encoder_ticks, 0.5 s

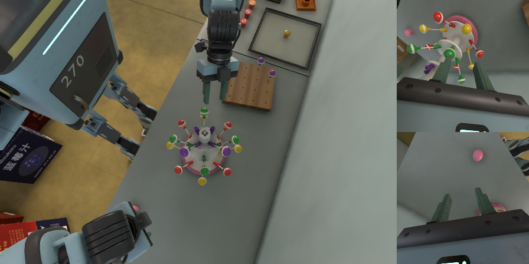R joints 109 67 -99 115 90 -85 -8, 409 -343 1008, -1 0 -100, -82 57 0, 50. L joints 98 42 -90 111 88 -57 24, 457 72 1015, 14 -50 -85, 72 65 -26, 47. Torso joints 491. Base. Camera 532 -232 1609, -13 29 -95, 93 37 -1
3289,2815,917,3356,3073,1077,1956,50,3166,2526,1022,3315,3044,1404,2325,47,491,0,0,2048

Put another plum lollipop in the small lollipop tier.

3288,2814,917,3355,3073,1077,1956,50,3184,2534,1000,3114,3133,1271,2049,44,492,0,0,2048
